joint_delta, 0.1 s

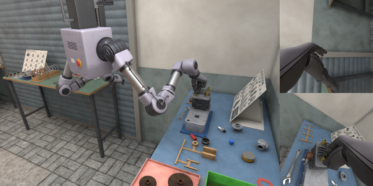R joints 9 36 116 30 -84 17, 506 -411 205, 0 1 -100, 100 -4 0, 1, tips 12 37 123, 22 61 127, 5 44 122, -12 43 56, -28 40 50. L joints -30 12 139 158 60 165, 344 281 110, 24 63 -74, -96 26 -8, 96, tips 15 12 123, 26 -105 124, 5 -106 125, -16 -106 122, -40 -102 103. Torso joints 482. Base. Camera -464 -997 707, 58 70 -42, 75 -66 -6

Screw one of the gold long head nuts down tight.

R503494499497496497502t501499499i500502499m500504500r500499501l500500500 L501503500501501502500 B500500500
